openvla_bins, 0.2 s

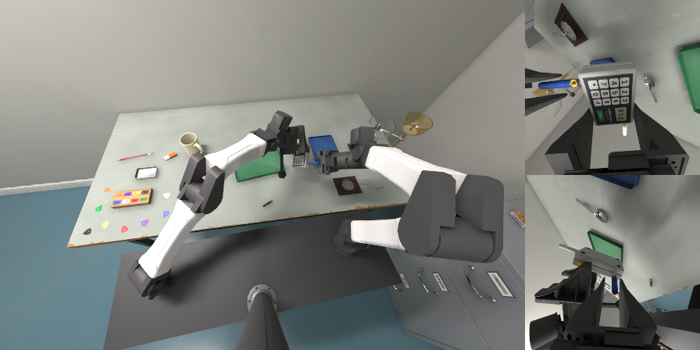R 212 -50 691, -70 1 72, 8 100 6, 24. L 164 -98 745, 70 -8 70, -71 1 71, 65. Camera 729, 0 -50 -87

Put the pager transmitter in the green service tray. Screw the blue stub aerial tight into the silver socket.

128 131 128 103 128 153 23 128 128 128 128 128 129 185
